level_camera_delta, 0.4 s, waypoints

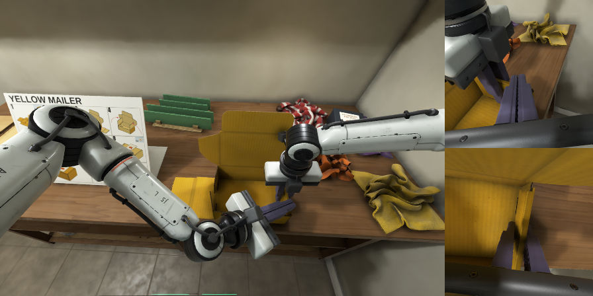R 191 509 237, 11 99 0, 99 -11 -6, 14. L 178 443 184, 82 39 42, 45 1 -89, 1. Base. Head 0 49. Camera 536, 0 75 66, 100 0 0

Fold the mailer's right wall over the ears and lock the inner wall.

R501505497499500498520 L499513499497500503499 B500500500 E501500
